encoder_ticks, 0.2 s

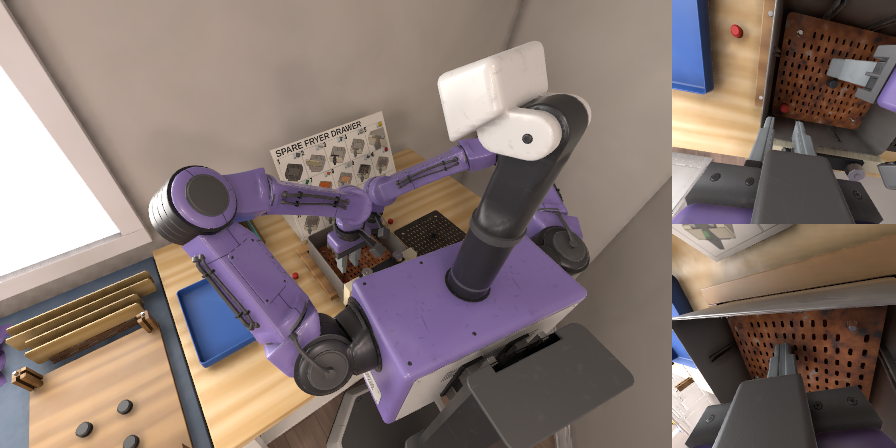R joints 108 28 62 109 -53 -52 70, 422 19 37, -7 42 -90, 16 -89 -43, 0. L joints 145 27 52 133 -36 -67 107, 321 78 117, 1 1 -100, 18 -98 -1, 28. Torso joints 728. Base. Camera -137 300 796, 64 -26 -72, -39 -92 -1
3272,2368,2752,3287,1451,1459,2847,0,3698,2351,2637,3559,1638,1284,3266,28,728,0,0,2048

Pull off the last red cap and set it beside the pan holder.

3265,2363,2747,3281,1447,1460,2845,0,3622,2294,2583,3564,1495,1402,3293,28,727,0,0,2048
